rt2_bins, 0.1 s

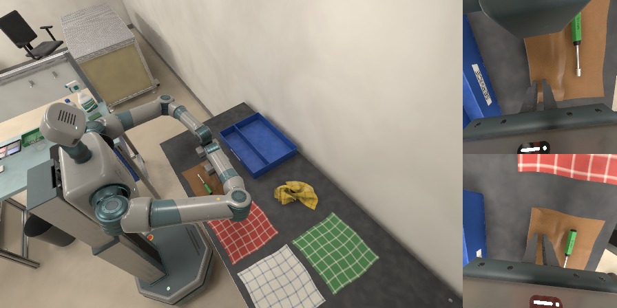R 520 -54 33, 0 0 -100, -100 0 0, 13. L 533 78 33, 0 0 -100, -100 0 0, 13. Base. Camera 322 -797 1150, 23 60 -77, 85 -50 -13

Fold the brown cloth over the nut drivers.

0 130 128 128 128 128 128 229 130 128 128 128 128 128 229 128 128 128
